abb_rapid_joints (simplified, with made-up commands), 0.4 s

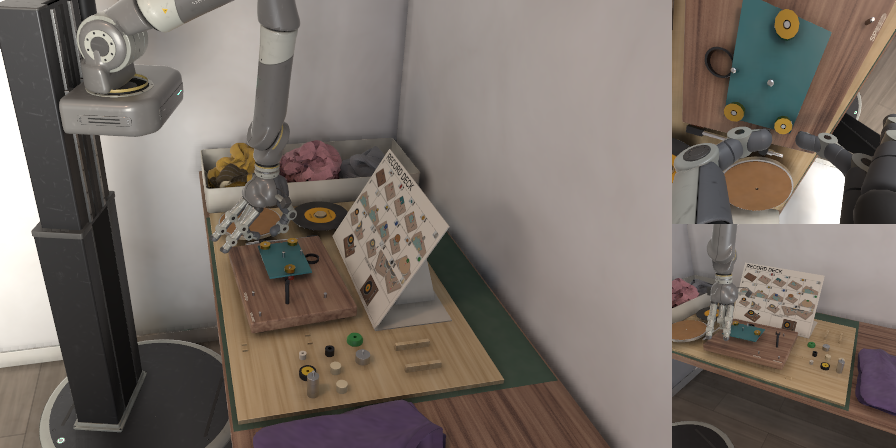R joints 6 56 8 131 63 -11 86, 379 10 107, -5 -3 -100, -81 -59 5, 28, tips 0 -27 158, 30 124 157, 0 24 160, -30 125 157. Torso joints 968. Base. Camera 602 -1379 959, -3 87 -50, 100 5 3
MoveAbsJ [6.1,56.4,8.4,131.4,63.4,-11.4,85.7], v10, fine, tool0;
g_MoveTo 28.0;
Set_thumb [0.0,-26.9,158.0];
Set_index [30.3,124.3,157.2];
Set_middle [0.0,24.4,160.0];
Set_ring [-30.3,125.0,156.6];
Set_torso [968.3];
Set_base [0.0,0.0,0.0];

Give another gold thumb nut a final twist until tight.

MoveAbsJ [-1.0,55.1,3.5,130.7,51.4,-8.3,68.3], v80, fine, tool0;
Set_thumb [0.0,-26.5,157.3];
Set_index [30.3,124.4,158.0];
Set_middle [0.0,24.3,160.1];
Set_ring [-30.3,124.9,156.7];
Set_base [0.1,0.0,0.0];
